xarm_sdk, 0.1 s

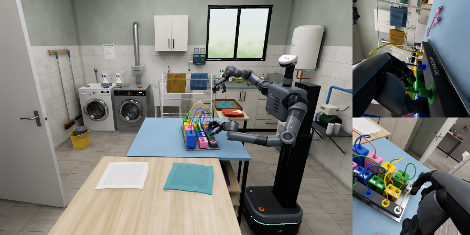R 520 -205 330, -3 15 -99, 100 2 -3, 31, tips 17 14 109, 27 79 110, 6 44 75, -13 41 67. L 622 56 85, 67 -31 -67, 8 94 -34, 37, tips 17 -20 124, 26 -74 124, 6 -73 124, -15 -73 121. Base. Camera 957 1526 736, -4 -94 -34, -100 4 0
right.set_servo_cartesian([520.3, -205.0, 329.6, -178.2, -8.4, 90.9])
right.set_gripper_position(278)
right.move_thumb(17.0, 13.8, 109.4)
right.move_index(26.9, 79.2, 110.1)
right.move_middle(5.6, 44.2, 75.1)
right.move_ring(-13.1, 40.6, 66.6)
left.set_servo_cartesian([621.6, 56.2, 85.1, -152.9, 40.8, -166.7])
left.set_gripper_position(329)
left.move_thumb(17.2, -19.7, 123.6)
left.move_index(26.0, -73.6, 124.4)
left.move_middle(5.6, -73.2, 124.4)
left.move_ring(-14.9, -73.1, 120.9)
base.move(0.0, 0.0, 0.0)

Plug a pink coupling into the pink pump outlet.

right.set_servo_cartesian([519.3, -204.9, 329.6, -178.3, -8.4, 90.9])
right.set_gripper_position(281)
right.move_thumb(17.1, 13.0, 109.7)
right.move_index(26.9, 79.3, 110.1)
right.move_middle(5.6, 44.2, 75.2)
right.move_ring(-13.5, 40.6, 65.9)
left.set_servo_cartesian([605.8, 57.7, 88.0, -152.9, 40.8, -166.7])
left.set_gripper_position(325)
left.move_thumb(17.5, -19.2, 123.7)
left.move_index(25.6, -73.6, 124.4)
left.move_middle(5.6, -73.3, 124.4)
left.move_ring(-14.5, -73.2, 120.9)
base.move(0.1, 0.0, 0.0)
